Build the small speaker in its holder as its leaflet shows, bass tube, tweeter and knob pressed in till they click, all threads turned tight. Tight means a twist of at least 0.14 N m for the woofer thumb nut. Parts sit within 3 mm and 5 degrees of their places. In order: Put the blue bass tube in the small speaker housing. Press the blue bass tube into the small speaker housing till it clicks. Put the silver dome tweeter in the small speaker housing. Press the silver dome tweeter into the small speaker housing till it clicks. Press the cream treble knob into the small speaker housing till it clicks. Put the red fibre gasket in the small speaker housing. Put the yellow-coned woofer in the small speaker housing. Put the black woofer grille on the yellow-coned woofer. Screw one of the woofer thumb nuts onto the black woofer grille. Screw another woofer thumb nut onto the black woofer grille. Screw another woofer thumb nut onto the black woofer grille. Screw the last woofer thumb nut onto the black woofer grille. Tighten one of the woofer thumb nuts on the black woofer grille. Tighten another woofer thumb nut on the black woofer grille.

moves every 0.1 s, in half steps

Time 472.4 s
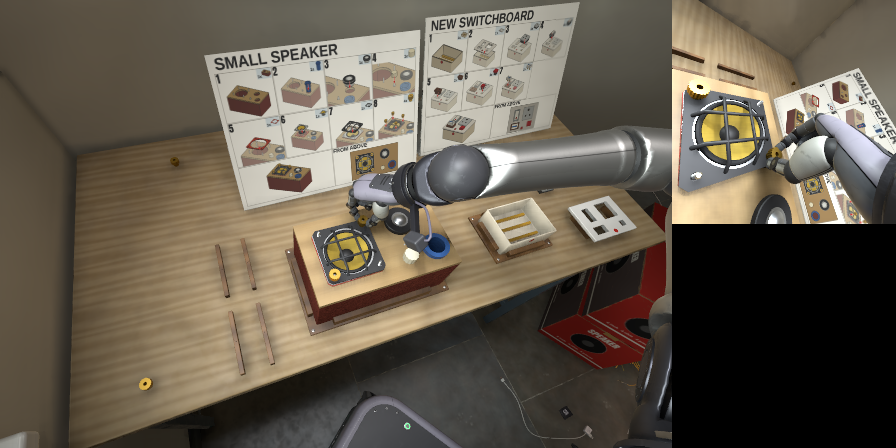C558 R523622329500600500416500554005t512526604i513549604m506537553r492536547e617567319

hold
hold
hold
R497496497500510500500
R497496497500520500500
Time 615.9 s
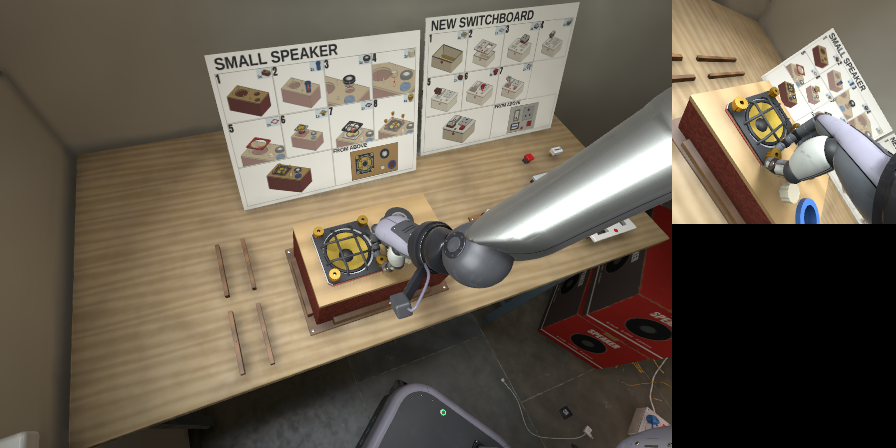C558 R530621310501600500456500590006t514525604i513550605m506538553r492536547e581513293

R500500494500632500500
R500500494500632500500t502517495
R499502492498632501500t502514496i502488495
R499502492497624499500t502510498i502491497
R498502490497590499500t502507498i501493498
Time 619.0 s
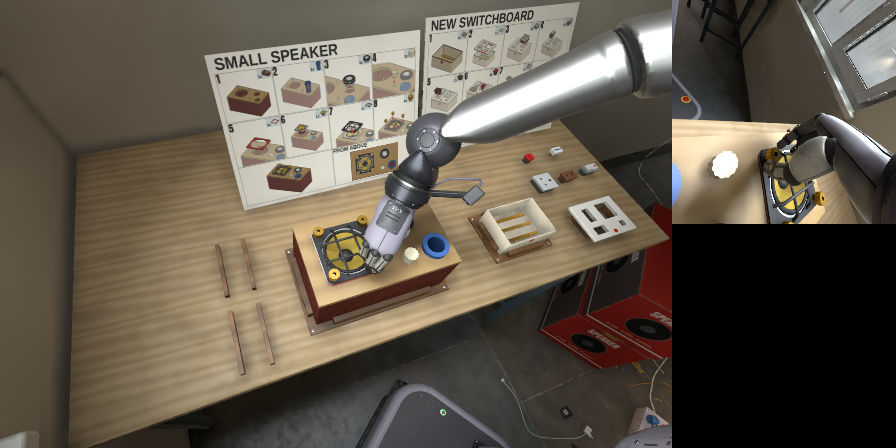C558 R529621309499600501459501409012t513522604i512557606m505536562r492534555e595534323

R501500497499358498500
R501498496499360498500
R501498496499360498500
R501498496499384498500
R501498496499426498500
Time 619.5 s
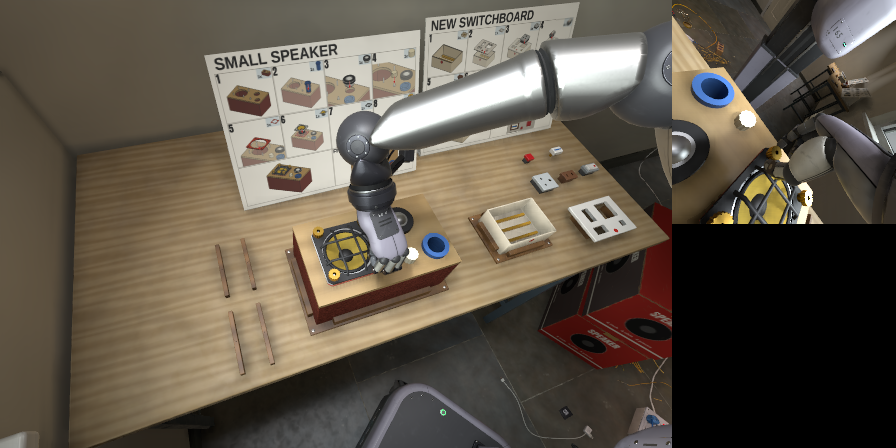C558 R529621309499600500552501415012t513523604i513557606m505536562r492534555e579542319

R501498497499464498500
R501498497
hold
hold
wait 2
Rt500504500i501495499
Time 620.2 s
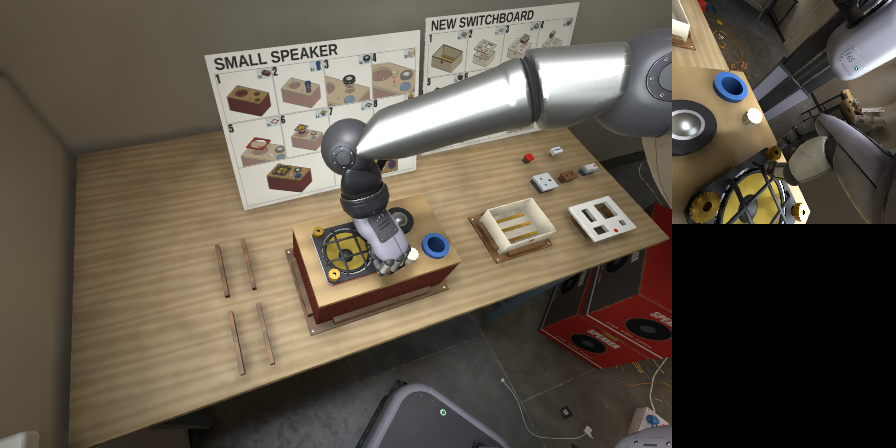C558 R529621309500600500565500424012t513522604i513557606m505536562r492534555e576543318

hold
Ri500496500
Ri500497499
Rt501507498i501492498m500500498r500500498
Rt500505498i501493498m500500497
R499498498500516500500t500506498i501493498r500500497
R502498499500554500500m500500497
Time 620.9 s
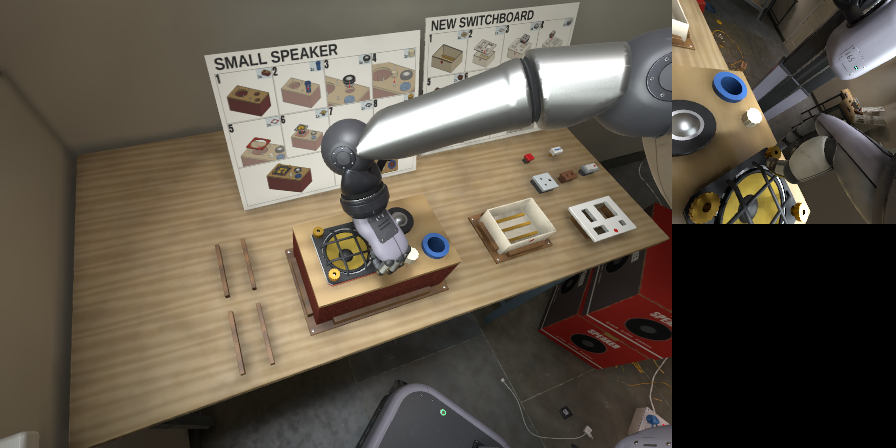C558 R529621309500600500564500423006t513526604i513552605m505536560r492534553e576543318

R502498499501592502500t501506499i501493498r500500498
R502498499500616500500t501507499m500500497r500500498
R502498499500626500500t502509498i501491497r500500498
R499498498500630500500t502511497i501489497m500500497r500500498
R499498498500616500500t503512496i502488496r500500498
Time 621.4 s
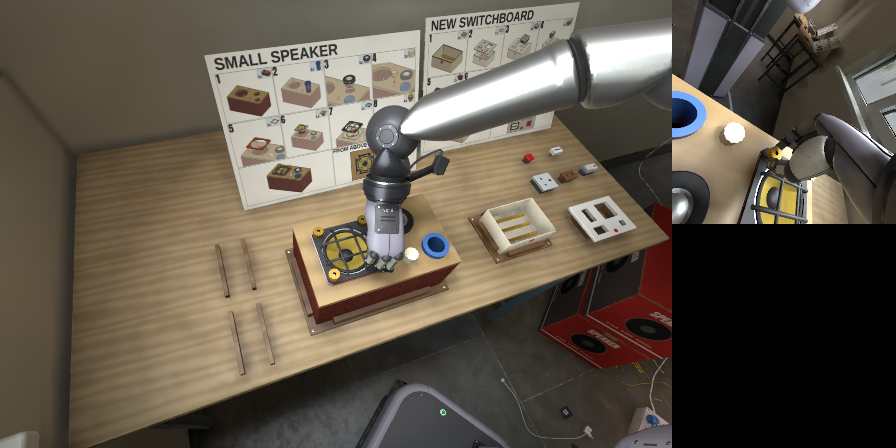C558 R529621309499600501494501400005t512526604i513552605m505537556r492534550e590538323

R499498498498578501500t503514495i502486495m500500498r500500498
R501498497498540501500t503515495i502485495m500501498r500501498
Rt503511497i501489497
Rt503506499i501495499
Rr500501499
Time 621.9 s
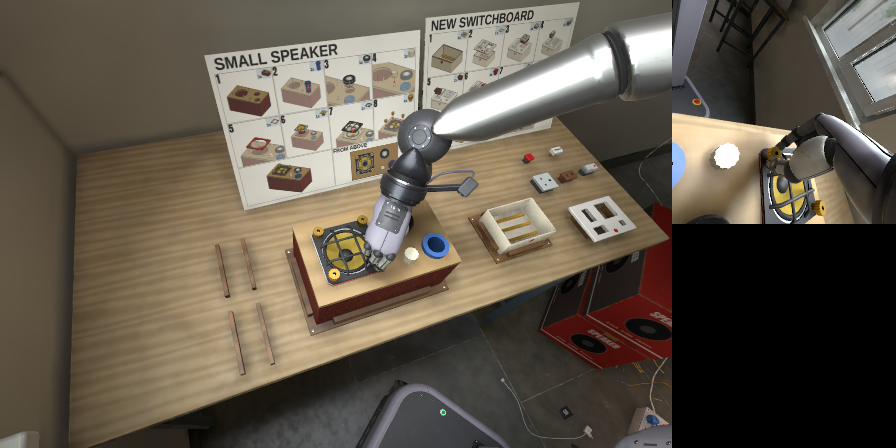C558 R529621310500600500460500408006t512526604i513552605m505538553r492535548e596535324

R499498498500502500500t502505499i501496499
R499500498500532500500m500500501r500501501e512482493
R499500498500572500500t502504499i500497499m500500502r500500502
R501500496500606500500
R501498497500624500500m500500502
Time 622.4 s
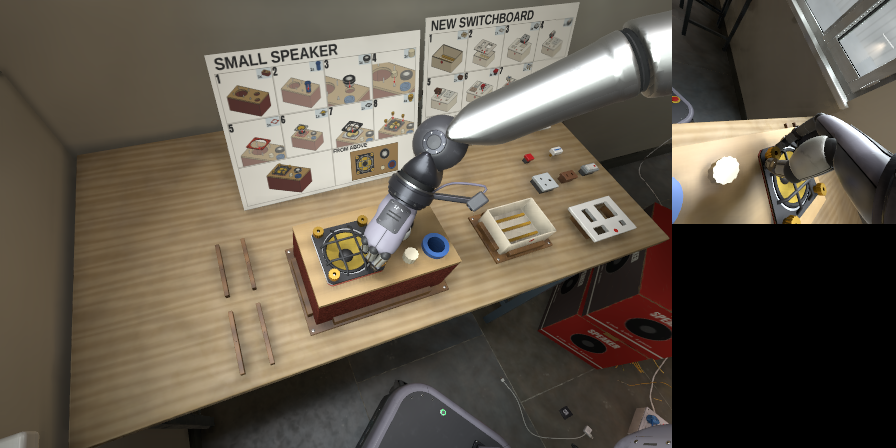C558 R529621310500600500434500425007t512525604i513552605m505537554r492536549e600531323

R501498497500630500500t502507498i500495498
R501498497500628500500t502511497i501492498m500499500
R503498497502598499500t503513496i502491497m500500498r500500499
R503498497502558499500t504515495i502489496
Rt504516494i502488495r500501498
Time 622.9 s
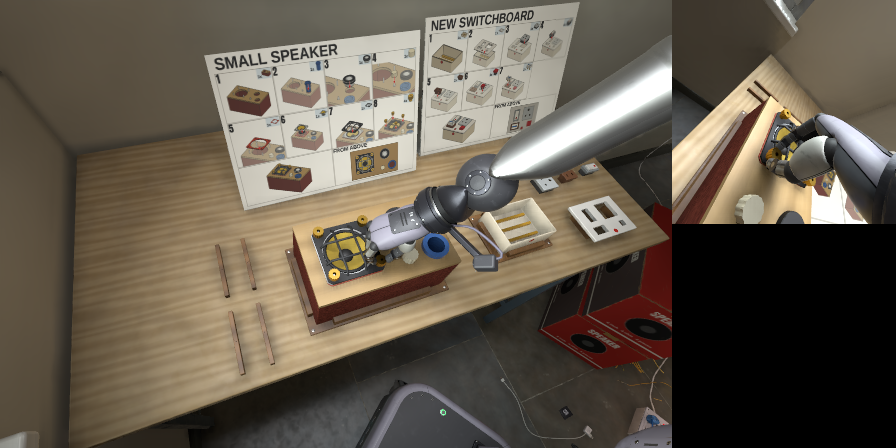C558 R530621310500600500400500492006t512526604i514551605m506537554r492536548e600520314

Rt504516495i502486495
hold
R499498496t504513496i502487495m500500499
R499498496500514500500t503505499i500494498
R499498496500552500500t503506498
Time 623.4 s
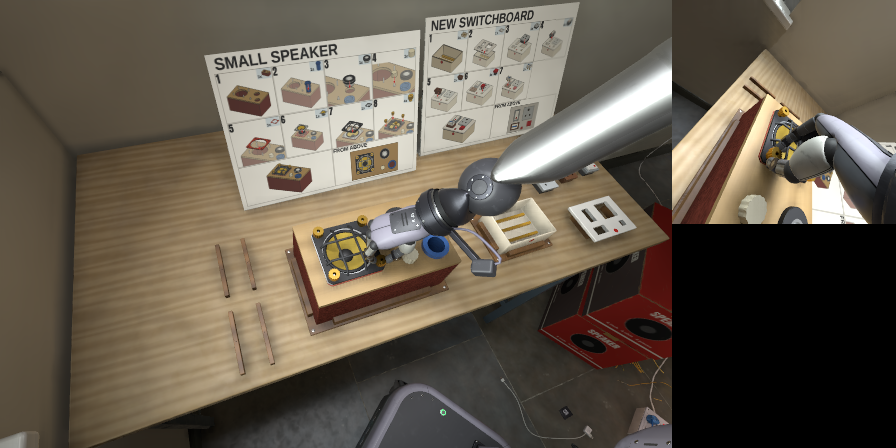C558 R530621310500600500400500497006t512526604i513551605m506537553r492537547e599520313

R499498496500590500500e448466440
R501498496500616500500t502509498i501493498
R501498496502626499500t503511497i501492498e411466392
R501498497502630499500t503513496i501490497
R501500496502616499500t504514496i502488496
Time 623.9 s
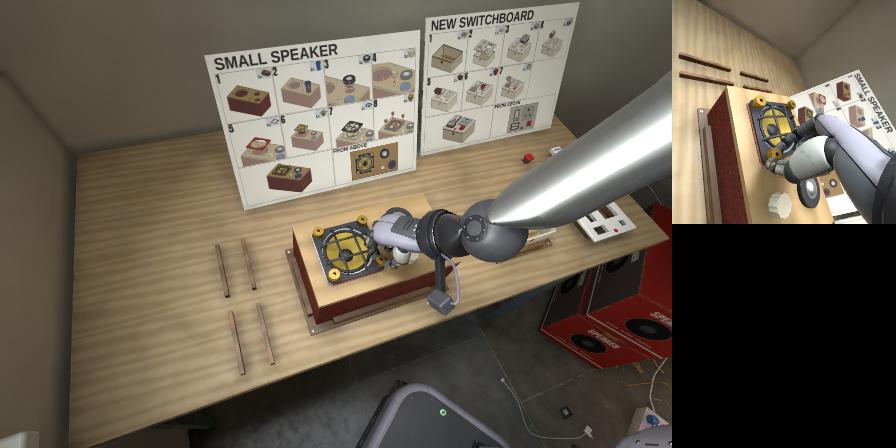C558 R530621310501600499424501565006t512526604i513551605m506537553r492537547e585513296

R501500496502580499500t504515495i503487495
Rt504516495i503486495
Ri502485494
hold
Rt503513496i501487495
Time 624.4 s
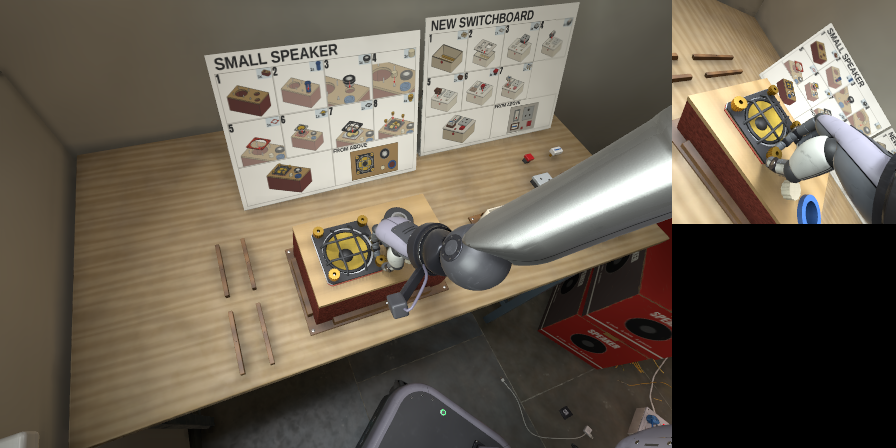C558 R530621310501600500451501587005t513527604i513551605m506537553r492537547e578512286

R499498496500502500500t502507498i501493498m500501500
R499498498500532500500e488506490
R497498499501574502500t502509497i501491497
R497498497500606500500t502508497
R499500496500624500500t502510497
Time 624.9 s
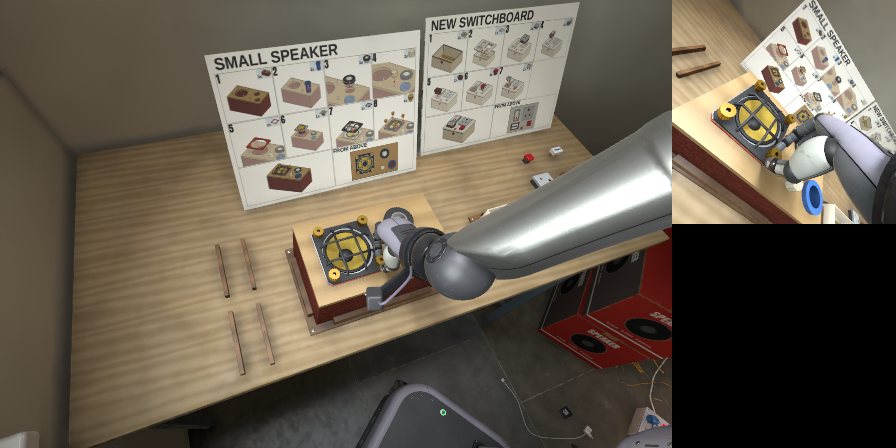C558 R530621310500600500481500598007t513526604i513551605m506538552r492537547e575514284

R501500496499630498500t503512496i502490497
R500500494499628498500t504514496i502489496
R500498494499598498500t504515495i502487495
Rt503516495i502486495
Rt503514495
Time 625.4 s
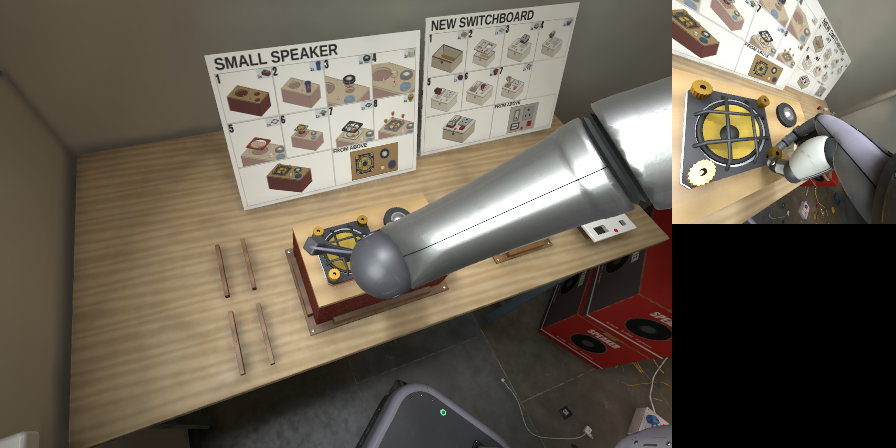C558 R530621309500600500554500584005t513527604i513552605m506538552r492537547e568522287

R499498496500508500500i503485494
hold
hold
R499498498500456500500t501508498i501490497e513482489
R498498501500410500500t500501500i500498500
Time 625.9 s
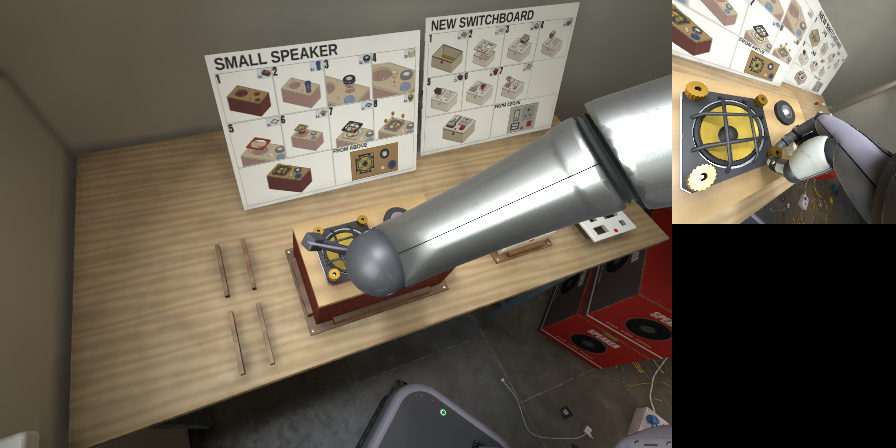C558 R530621309501600499553500585005t514528604i514553605m506538552r492537547e567522287

R500498500501376502500t500499500i500501500
R500498500500362500500t500498500i500502500e546452479
R501498497500360500500
R503500497499362498500e555468522
R506500493499362498500e573484578
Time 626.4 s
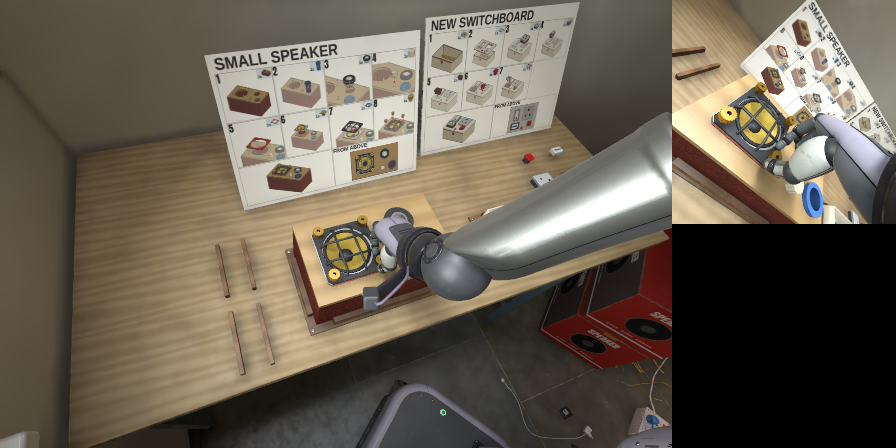C558 R529621310500600501464499593010t514524604i513555605m506538552r492537547e576513284

R504502494499360498500i500501500m500500501r500500501e592504622
R503500497498358501500
R502500499498358501500
R502500499501358502500
R503500501501358502500
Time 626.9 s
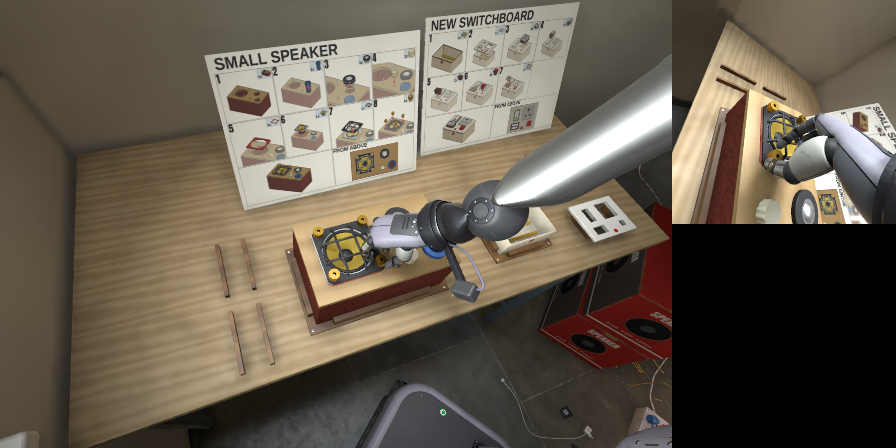C558 R529621309501600500402501520010t514524604i513555605m506538553r492537548e595516308

R501500502501358502500r500499500
R501502504503358501500m500499501r500499501e531574574
R500500506503358501500
R499500504500358500500t498501499
R499498504500358500500
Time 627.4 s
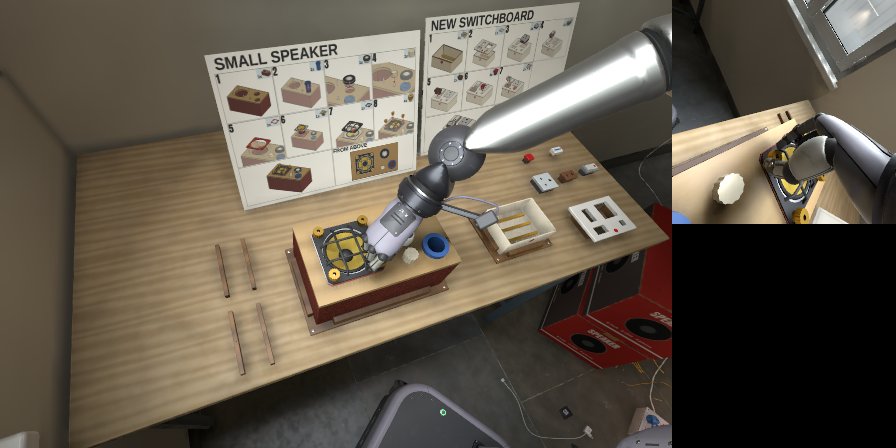C558 R530621309500600501432501427011t514523604i513555605m506537554r492536549e600531323

R499500503498358501500
R498498501498358501500e412550494
R497500499497360499500
R499498496499360498500
R501498496499364498500t500499501m500500504r500499503
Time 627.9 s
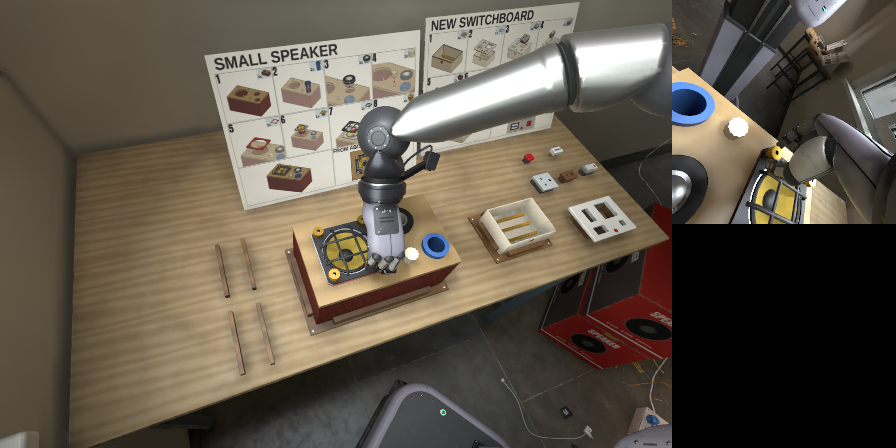C558 R529621309499600500525501403010t513524603i513555605m506537554r492536549e584541322

R501498496499398498500t500498501i499501500m500500505r500499504
Rm500499506r500499504
Rr500499504
R501498497500494500500
R501498497m500500502
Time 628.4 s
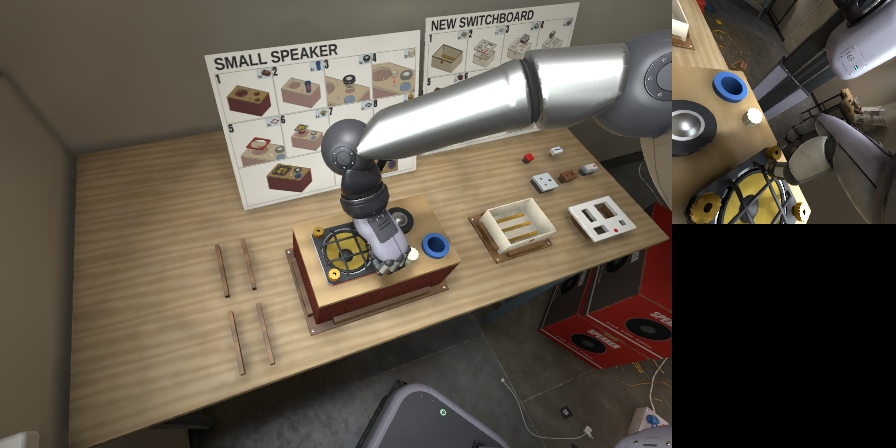C558 R529621309500600500565500424011t513523604i513557605m506536561r492534555e576543318

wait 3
Rt500502500i500498500
Rt500504500i500496500
hold
hold
Rt500508498i501492498m500500498r500500499
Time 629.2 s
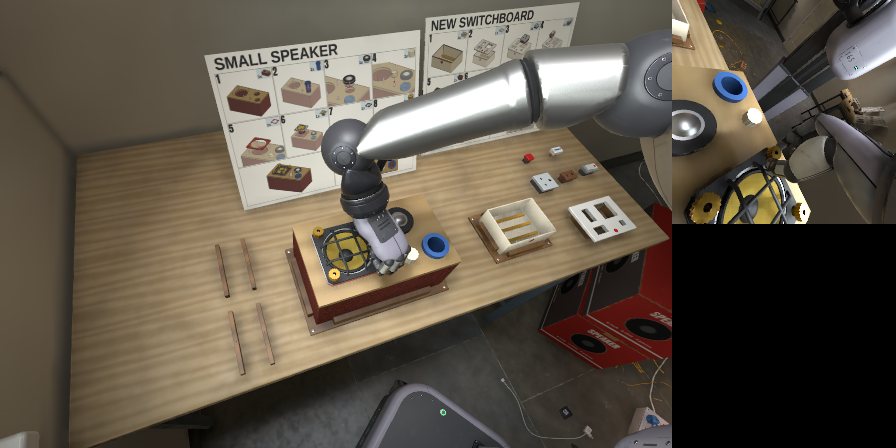C558 R529621309500600499565500424007t513525604i513553605m506536562r492534555e576543318

Rt501511497i502489497m500500497r500500497
R501498497500502500500t501508498i501493498
R501498497500536500500t501509497i501492497m500500497
R502498499501580502500r500500498
R502498499503616501500i501492498m500500497r500500498
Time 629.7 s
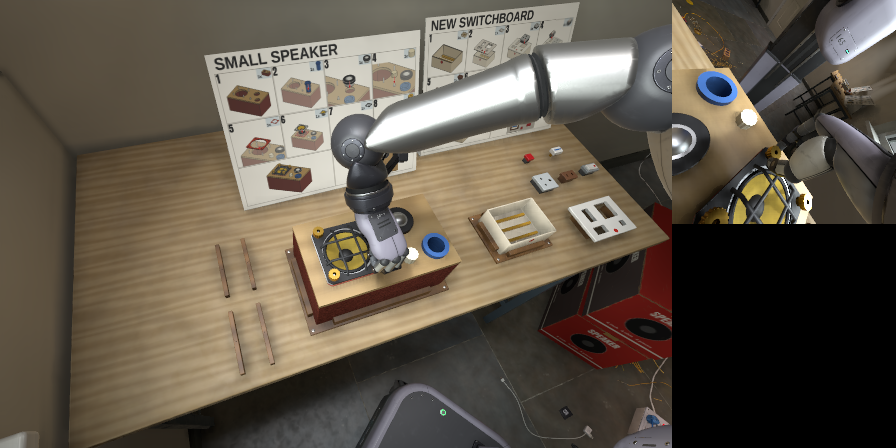C558 R529621309499600500544501410005t512527604i513552605m506536558r492534551e579543320

R502498499500634500500t502510498i501491498r500500498
R501498497500640500500t503512497i502489497m500500497r500500498
R499498498498644501500t503514496i502488496r500500498
R499498498498644501500t504515495i502487495m500500498r500501498
R501498497498644501500t504514495m500501498
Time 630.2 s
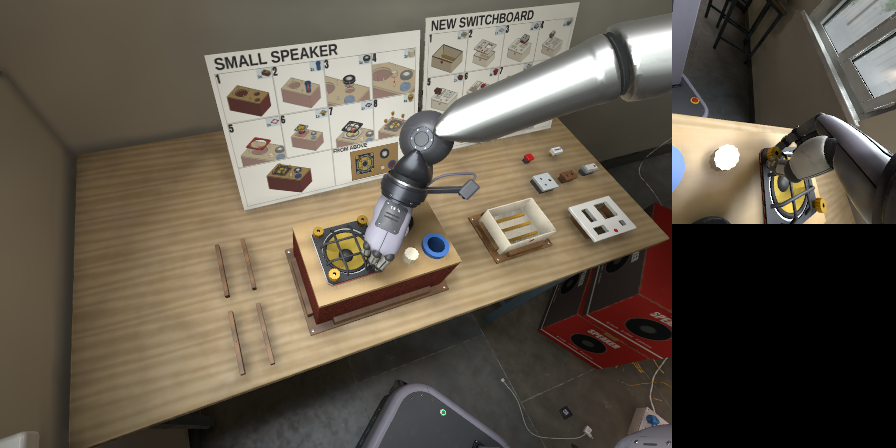C558 R529621310500600501448501414005t512527604i513551605m506536554r492534548e597535325

R501498496498642501500i502488496
R501498496498642501500t503516494i502487495r500501499
R501498496500642500500t504518494
R501498497500642500500
R501498497502642499500t506518494r499501499e433430403
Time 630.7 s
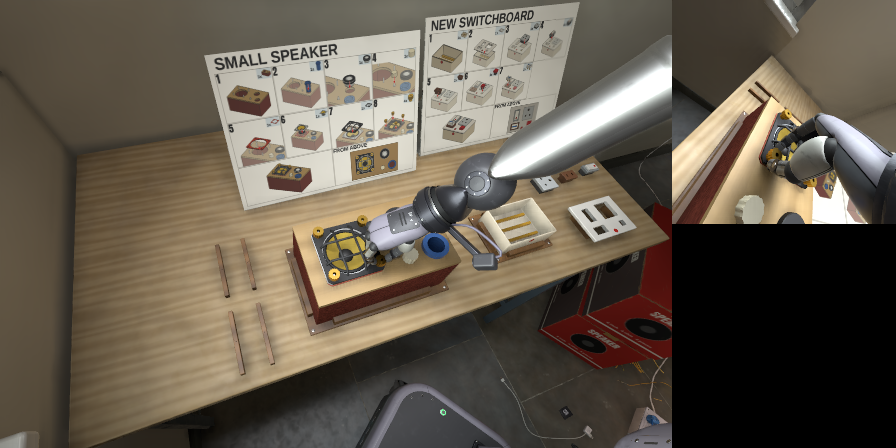C558 R529621309501600499400501498006t510526604i513550604m506537553r492535547e600521315

R501498497502642499500
R501498497504642499500e399452369
R501498497504640499500
R501498496504634499500e403486357
R499498496503630501500e424506402
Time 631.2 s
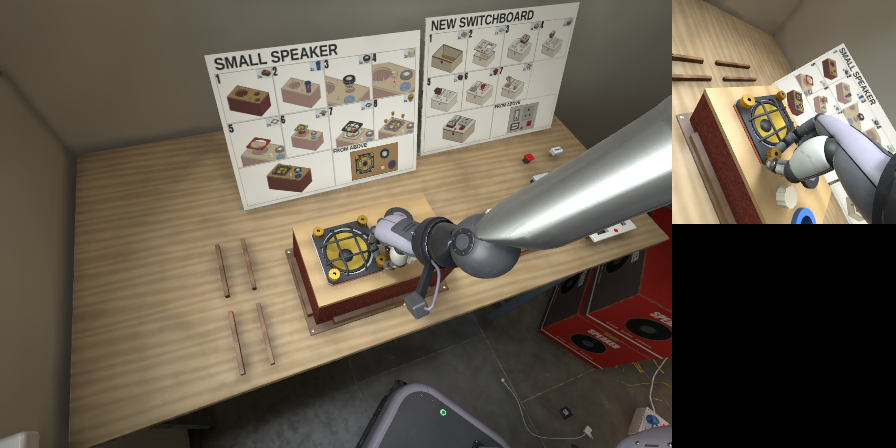C558 R530621310501600500443501582005t512526604i513551605m506537553r491536546e581512289

R498498494503628501500
R498500494500632500500
R498500494499636498500
R495500493497640499500
R495500493497620499500
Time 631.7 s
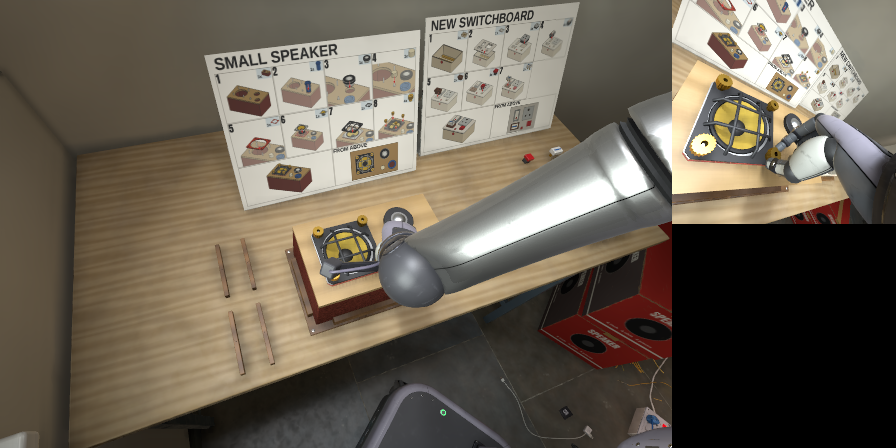C558 R530621310500600501534499594005t512526604i513550604m506537553r491536546e570518284

R497500492497578499500
R495500493497538499500
hold
Rt504513496i501492497
Rt504507498i501495499
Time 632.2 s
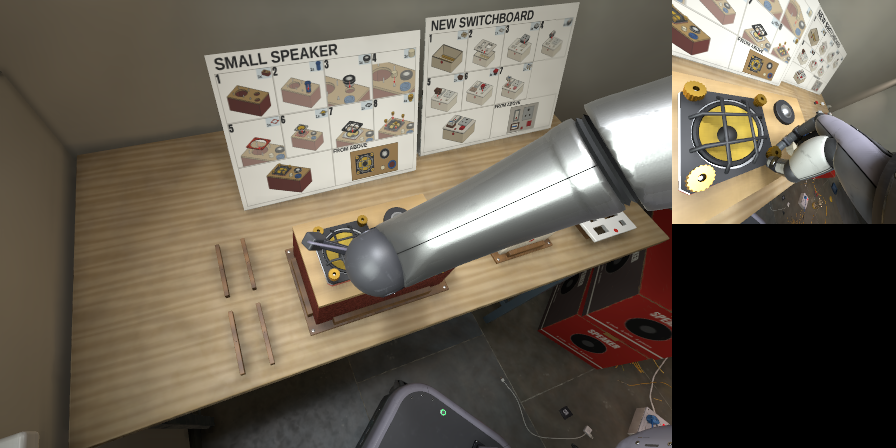C558 R530621309501600499557500582005t513528604i513553605m506537553r491536546e567522287

R497498499500494500500t503505499i501495499
R498498501500460500500t500502500i500497500e512482487
R498498501501416502500t499499500i500499500
R500498500501382502500t499498500i500501500
R499498498500366500500t499498499i500502499
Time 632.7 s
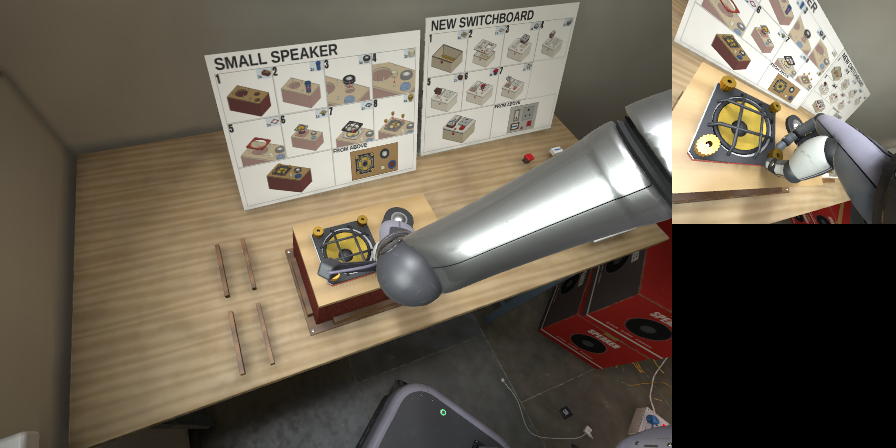C558 R529621310500600500514500599009t513525604i513554605m506537553r491536546e570518284

R501500497500364500500
R503500497499366498500i500500499
R506500493499366496500i500499500e565482561
R504502492499366496500t500500501m500500501r500500501
R502502495497364499500t500499501i500501501m500499503r500499503
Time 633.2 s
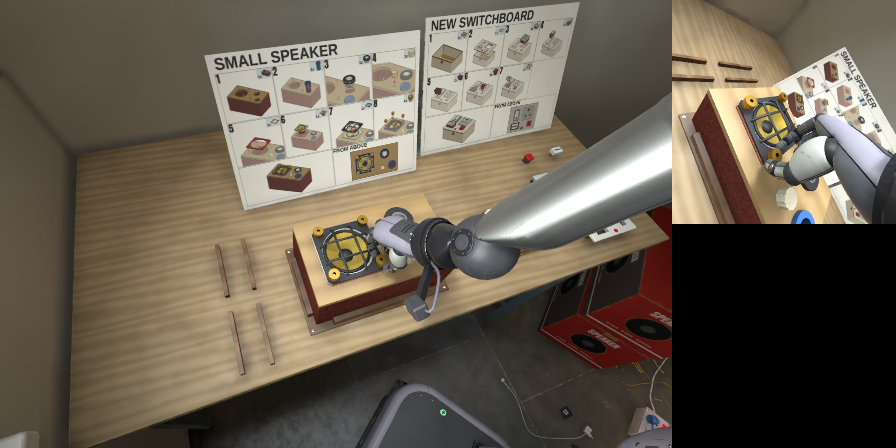C558 R529621309501600500427501569010t513523604i513554605m506537554r491536547e582512291

R501500497499360503500m500500505r501498505
R502500499501358502500i500502500m500500502r501498505
R502498499501358502500i500501500m499500505r500499505
R501500502501358502500m499500505
R501500502501358502500r500500503e540576581
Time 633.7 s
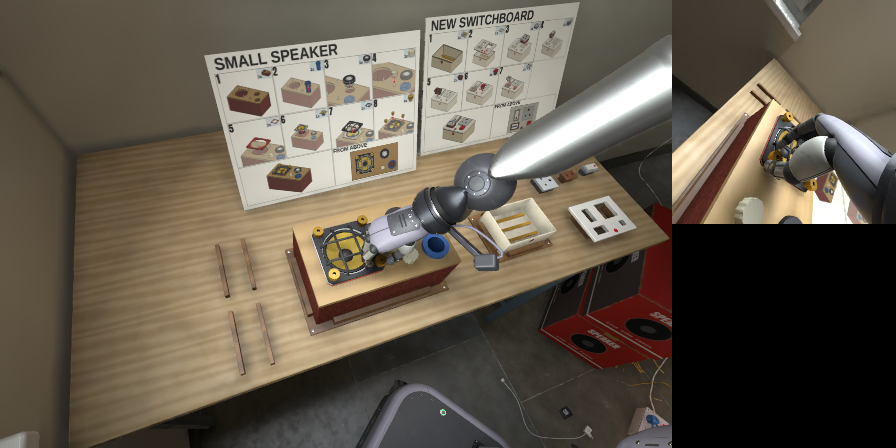C558 R529621309501600500403500475012t513522605i513556605m505537561r491534554e600521315

R501500504503358501500
R501500504501358502500
R501500502500358500500
R500500500500358500500
R501498497500358500500
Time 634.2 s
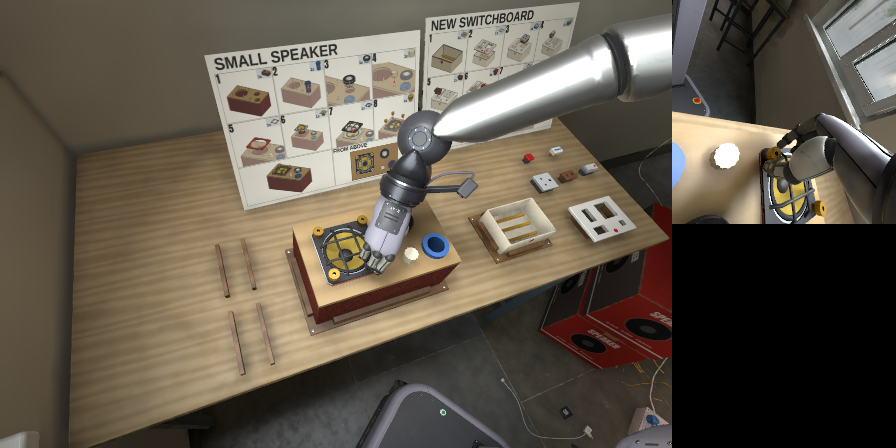C558 R529622309499600501470501405012t513522605i513556605m505537562r492534555e596536325

R501498497499358498500
R501498496499360498500
R501498496499360498500m500500501
R501498496499386498500
R501498496499430498500t499499500
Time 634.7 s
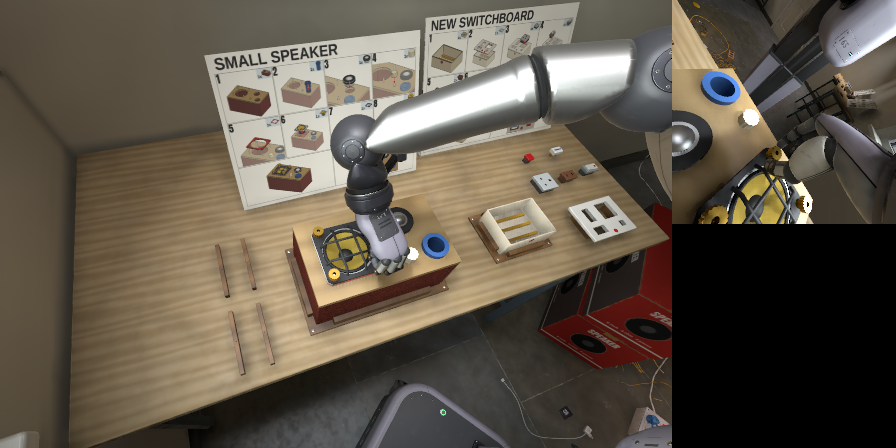C558 R529621309499600500558501419011t513524604i513557605m505537562r492534555e579543320

Rt499498500
hold
Rt500499500
hold
R499498498500500500500
Rt500501500
Ri500499500
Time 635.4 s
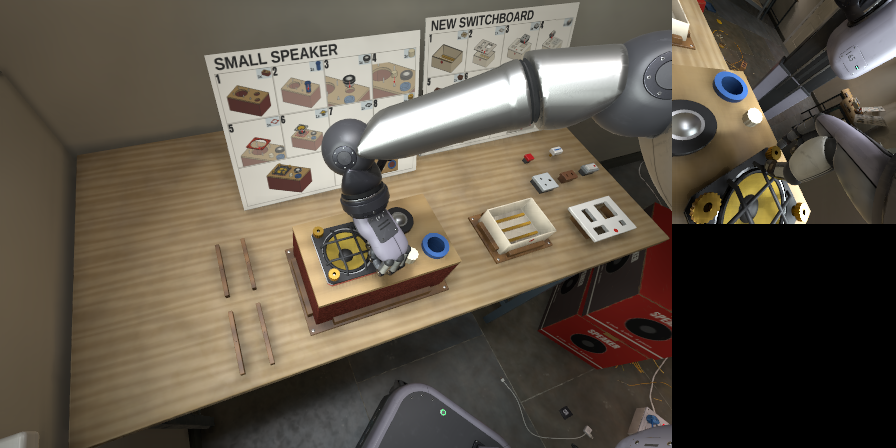C558 R529621309499600500565500424011t513523604i513557605m505537563r492534555e577544319

Rt501506499i501494499m500500499r500500499
Rt501512497i501488497m500500497r500500497
Rt500503500i500497500m500499500r500500501
Rt500502499i500497499m500500501r500500501
Rt501508497i502491497m500500499r500500499
Rt501515495i502485495m500500497
hold
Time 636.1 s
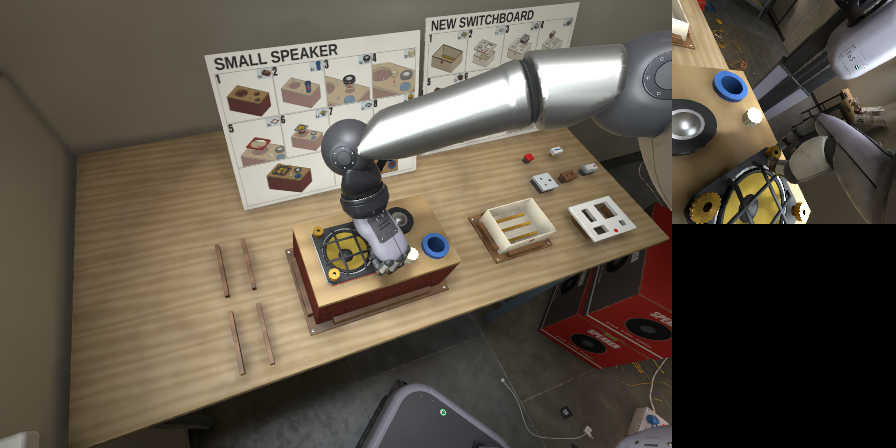C558 R529621309499600500565500424004t513527603i513552605m505536560r492534553e577544319

R501500497500528500500i502486495m500500497r500500498
R501500497500570500500r500500498
R502498499500610500500m500500497r500500498
R502498499500632500500t503514495r500500498
R502498499500640500500
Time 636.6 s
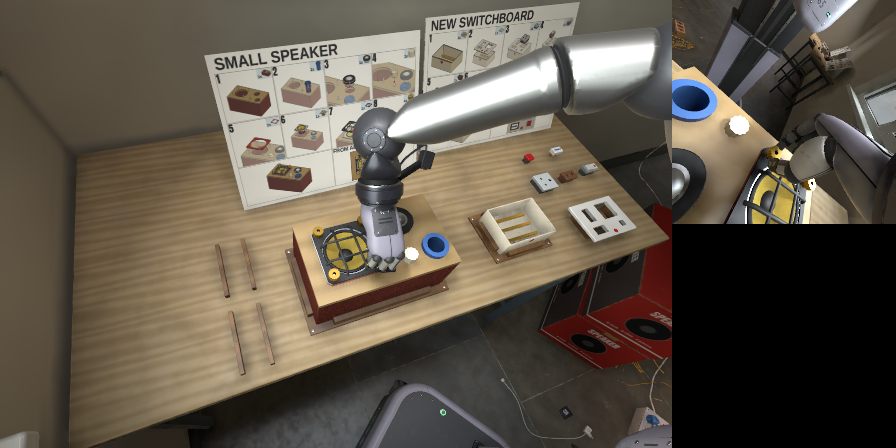C558 R529621309499600501511501401004t511528603i513551604m505536556r492534550e585542323

R501498497500642500500m500500498r500500498e593456515
R501498497498644501500
R503498497498644501500
R502498495498644501500t505515495m500501498r500501498
R502498495498644501500
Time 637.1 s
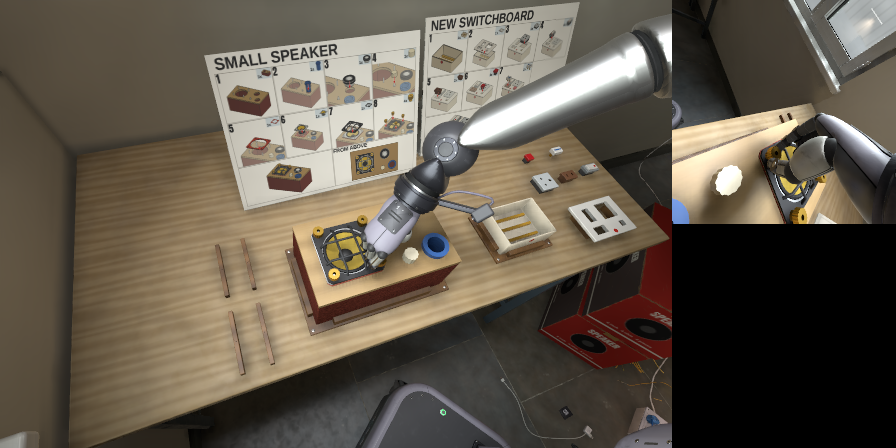C558 R529622310500600501422501438005t511527604i513551604m505537553r492535548e601531324

R502498495500644500500
R502498495500644500500
R502498495502644499500t506516495i502489496r500501499e437428404
R502498495502644499500
R503498497504642499500
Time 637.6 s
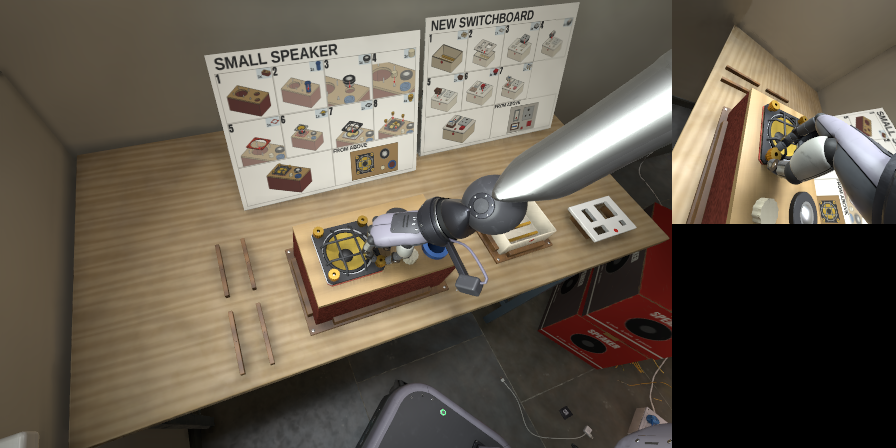C558 R529621310501600499406501534005t510526604i513550604m505537553r492536546e594516308

R503500497504640499500
R501498496504634501500e395482340
R499498496503626501500e419500385
R496498495503622501500e441516437
R497500497500626500500t507516495
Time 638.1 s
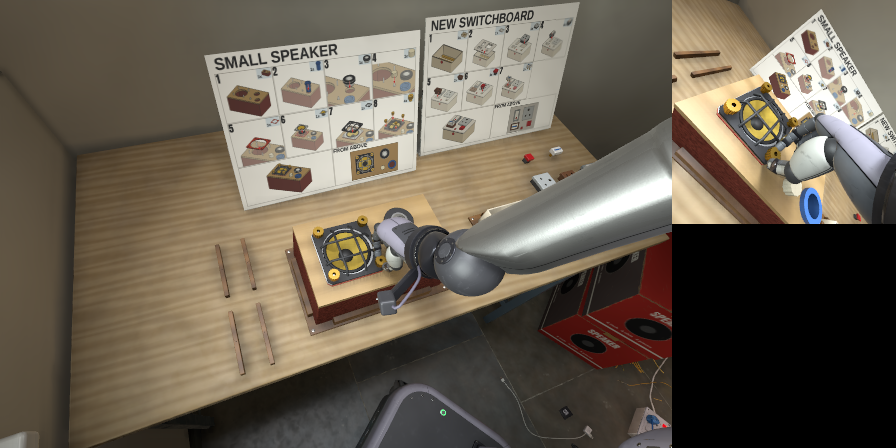C558 R530621310500600500470500595005t511526604i513550604m505537553r492536546e576513283

R496500495499632498500
R498500494497638499500
R497500492497634499500e454548519
R495500493497598499500e466538512
R496500495499554498500
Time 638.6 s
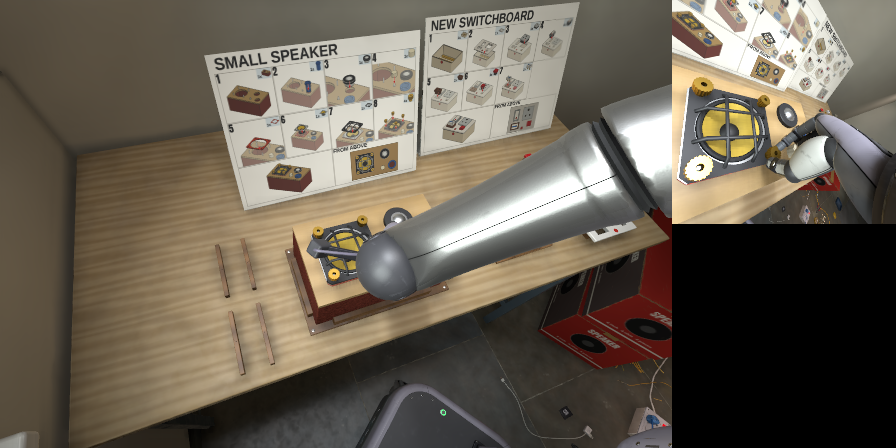C558 R530621309500600499552501585005t512527604i513551605m505537553r492536546e568520285

hold
hold
hold
R496500499500500500500
R496500499500476500500t502508498i501493498
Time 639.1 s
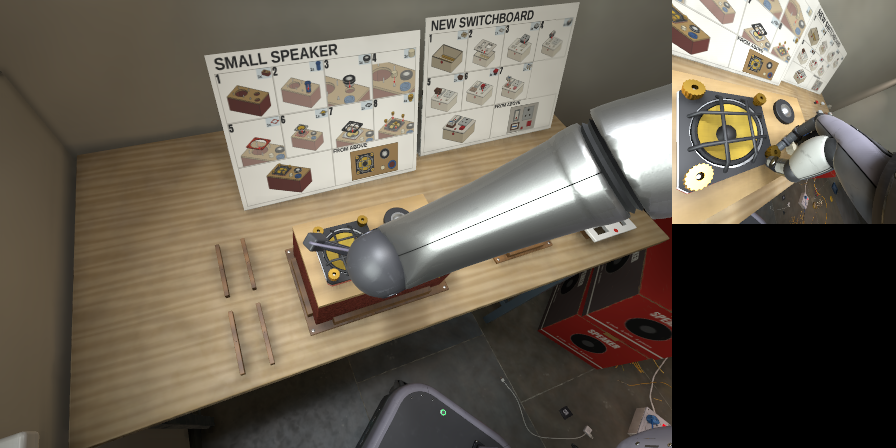C558 R530621309500600499556500583005t514527604i513552605m505537553r492536546e567522285

R494500502500432500500t499500500i500499500
R494498502500392500500t500498500i500501500
R496498499500368500500t500498500i500502500e542454474
R499500498500364500500
R502500495500370500500i500501500
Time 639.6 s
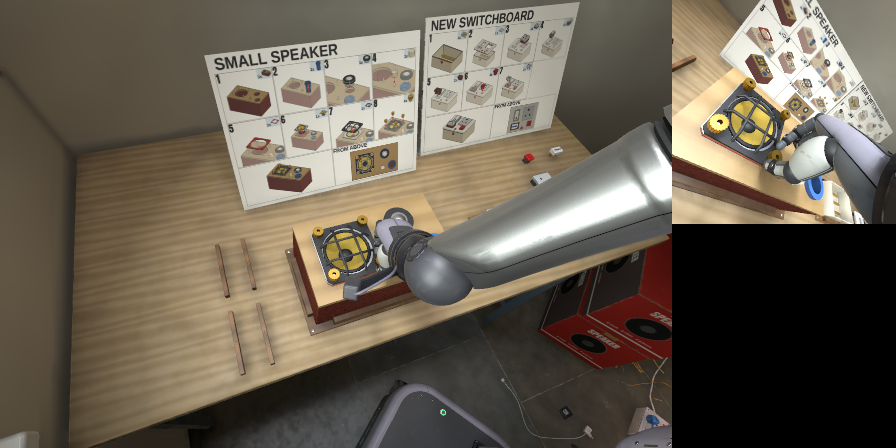C558 R529621310500600501483499599010t514523605i513554605m505537553r492536546e573515282

R504500494499374498500e551474535
R504500494499374496500t499501499
R503502497499370498500t500499500m500499503r500499503
R501502497498364501500
R501500497498360501500m500500502
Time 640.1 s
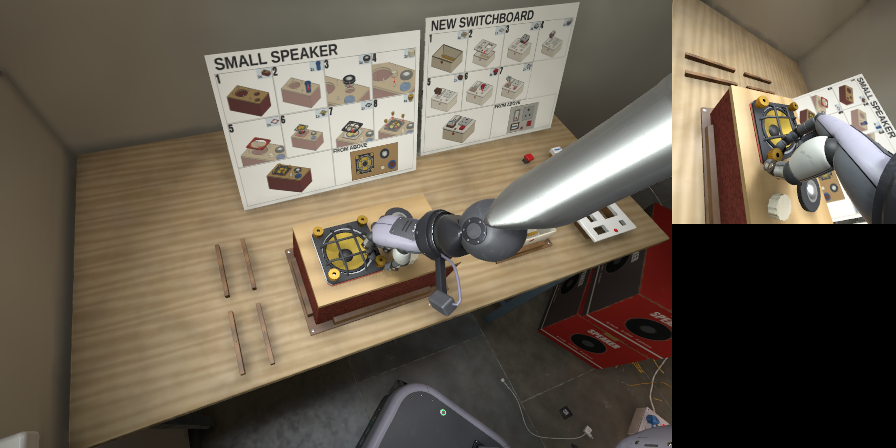C558 R529622309501600500412501547010t513523604i513554605m505536555r492535549e586513297

R501498497501358502500i500501500m500500502r500499503
R500498500501356502500i500502500m500499503r500499504
R501500502501356502500t499499500m500498504r500499505e564578598
R501500504501358502500m500500505
R501500504501358502500m500500502
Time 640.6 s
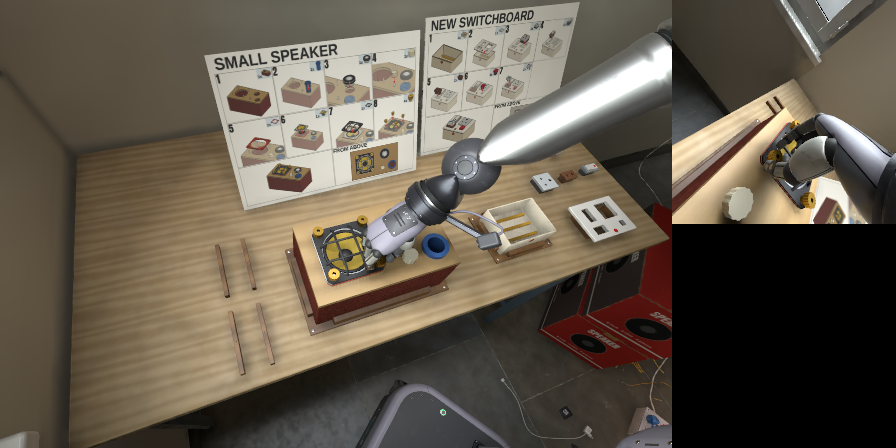C558 R529621309501600500414501449011t513522604i513556605m506535560r492534554e602526320

R499498503501358502500m500500502r500500501
R501498502501358502500m500501501
R501498502500358500500
R502500499500358500500m500501501
R501500497499358498500
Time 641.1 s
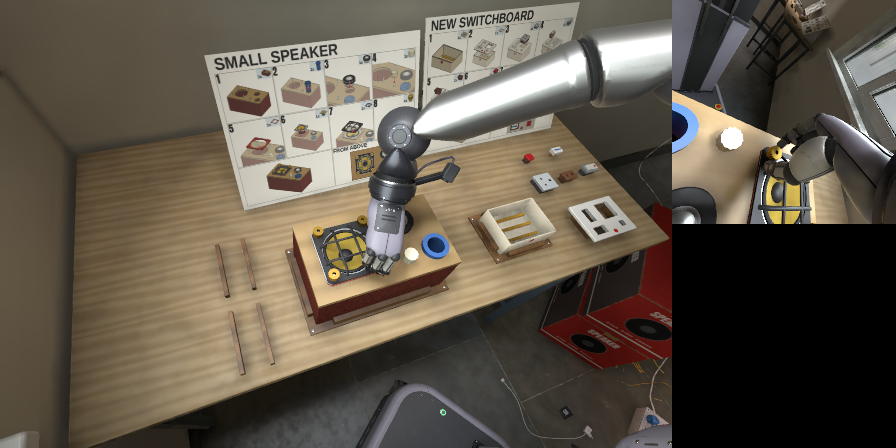C558 R529622310499600501498501400012t513522604i513556605m506536562r492534555e592539325

R501498496499358498500
R500498494499366498500
R501498496499404498500
R501498496499446498500
hold
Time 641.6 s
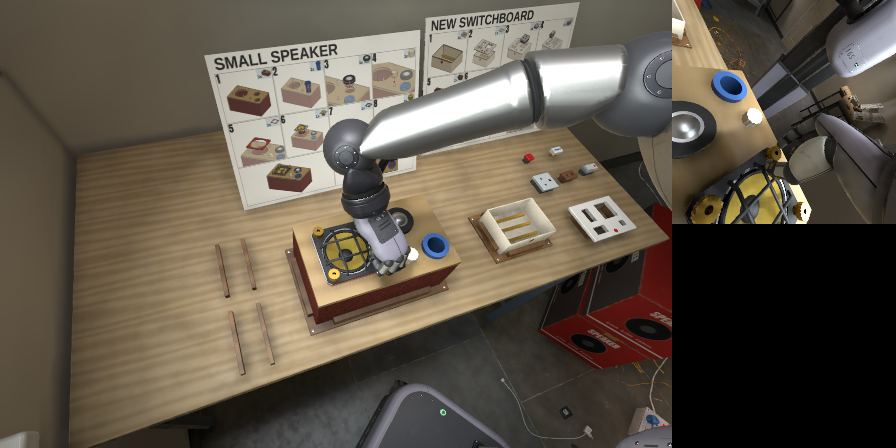C558 R529621309499600500564500423011t513523604i513556605m506536562r492534555e578544320

hold
hold
R499500498
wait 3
Rt500503500i499498500
Rt500504500i499497500
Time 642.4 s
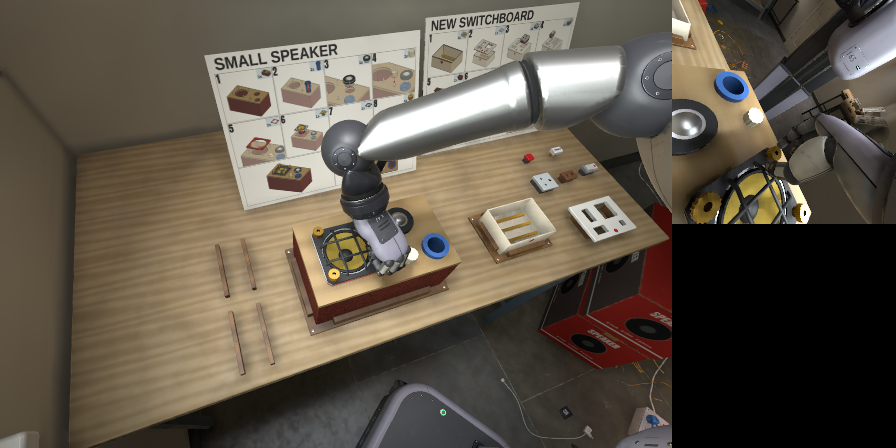C558 R529622309499600500565500424010t512524604i513555605m506536562r492534555e577544319

hold
Rt500501500i500498500
Rt501506499i501495499
Rt502512496i502489496m500500498r500500498
R501498497500508500500t502516494i503485495m500500497
R501498497500546500500i502486495r500500497
R501498497500588500500i502486495m500500497
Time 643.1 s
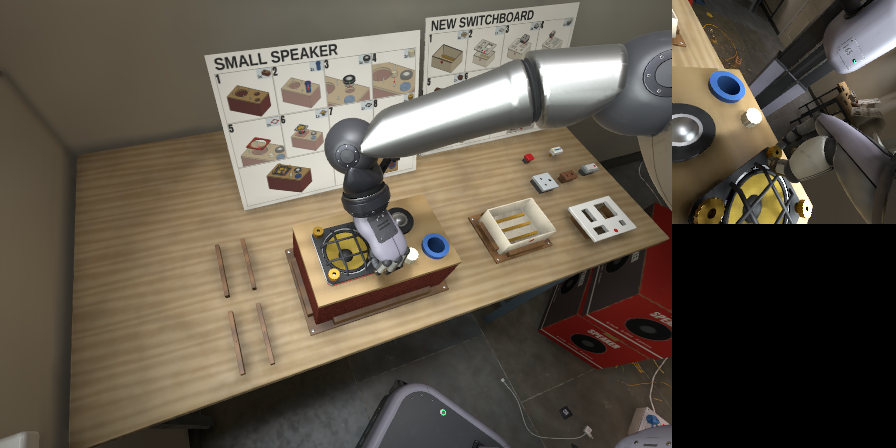C558 R529622309499600500555500416004t512528604i513552604m506536559r492534552e578544320

R501498497500622500500t502515495r500500498e573476531
R501498497500636500500m500500497r500500498
R501496497500640500500r500500498
R501496497498642501500
R501496497498642501500t503515495m500500498r500500498
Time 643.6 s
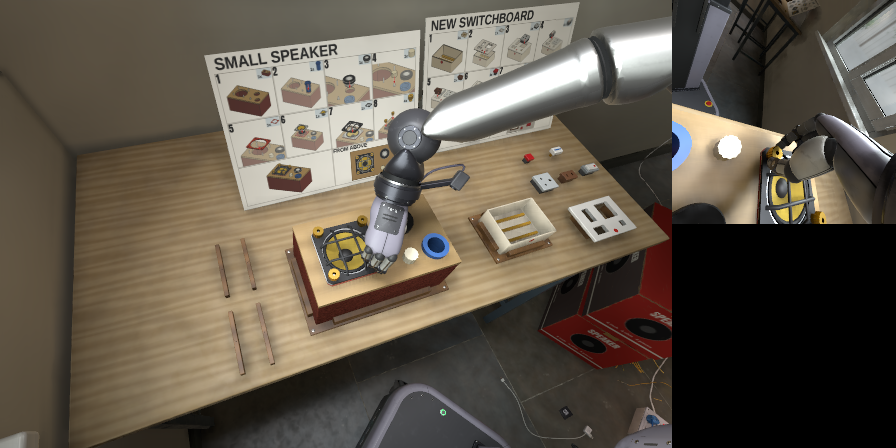C558 R529622310500600501463501407004t512527604i513552604m506537556r492534550e595538325

R499498496498642501500
R499498496498642501500
R499498496501642502500t504516495m500501498r500501499
R501496496501644502500
R501496497502644499500i502489496
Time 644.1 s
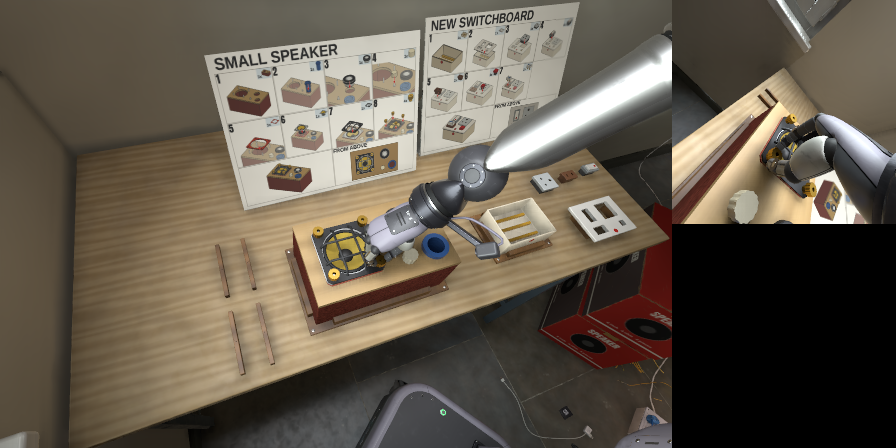C558 R529622309500600500402500482006t510526604i514551604m506538553r492535548e601524318

R501498497502644499500e422428392
R501498497502642499500t506518494i501489496r500501499
R501498497504638499500
R501498497504632499500
R499498496504624499500e402490342
